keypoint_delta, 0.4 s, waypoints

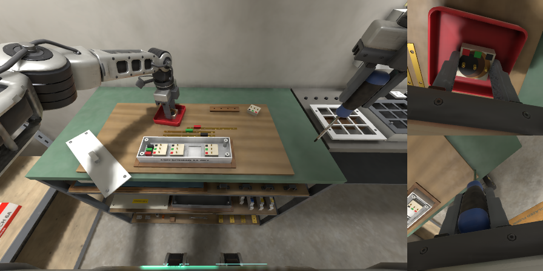R 315 185 253, 0 100 0, 88 0 -47, 29. L -137 413 472, 0 100 0, 18 0 98, 43. Base. Head 0 50. Camera 450, 0 77 64, 100 0 0

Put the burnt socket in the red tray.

R500500500526500486474499513 L500500500503500515497500485 B500500500 E500500
